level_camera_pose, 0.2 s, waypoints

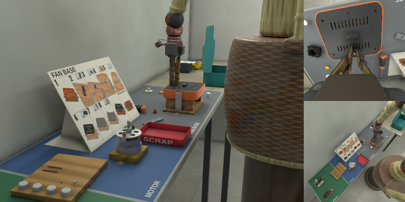R 99 296 1398, 0 100 0, -45 0 -89, 13. Base. Camera 414, 0 27 96, 100 0 0
R525574599500600500455500411013 B500500500

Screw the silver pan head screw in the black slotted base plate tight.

R524574599499600500455499411013
